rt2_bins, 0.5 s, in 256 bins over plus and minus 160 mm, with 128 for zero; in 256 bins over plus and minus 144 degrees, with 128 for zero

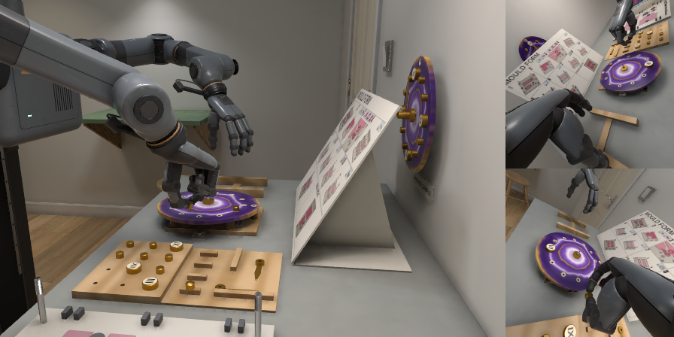R 532 -201 62, -1 -1 -100, 51 86 -1, 1, tips 17 34 107, 25 57 109, 6 45 63, -14 43 56. L 507 156 101, 0 0 -100, -80 60 0, 82, tips 17 3 124, 28 -96 124, 6 -96 125, -17 -96 121. Base. Camera 765 -876 313, -17 95 -25, 98 18 0

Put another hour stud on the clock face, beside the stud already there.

0 158 174 112 128 128 134 255 128 128 128 128 128 128 128 128 128 128 128 128 128 128 128 128 128 128 37 128 128 128 128 128 128 128 128 128 128 128 128 128 128 128
